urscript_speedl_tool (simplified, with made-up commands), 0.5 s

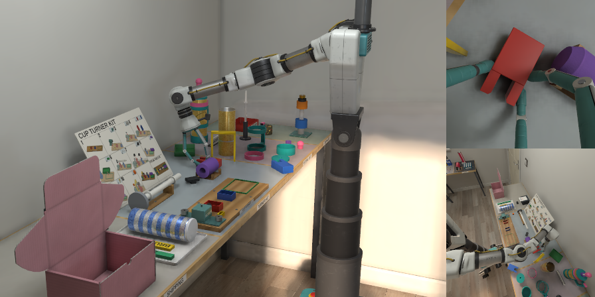R -75 846 2547, 35 93 -13, -34 0 -94, 41, tips 0 -48 200, 14 9 200, -14 9 200. Base. Camera 869, 0 30 96, 100 0 0

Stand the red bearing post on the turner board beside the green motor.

speedl(in_tool([0.003, 0.001, 0.001, 0.00, 0.00, 0.00]), a=5)
rq_move(216)
set_thumb([0.000, 0.000, 0.000])
set_index([0.000, 0.000, 0.000])
set_middle([0.000, 0.000, 0.000])
set_base([0.000, 0.000, 0.000])
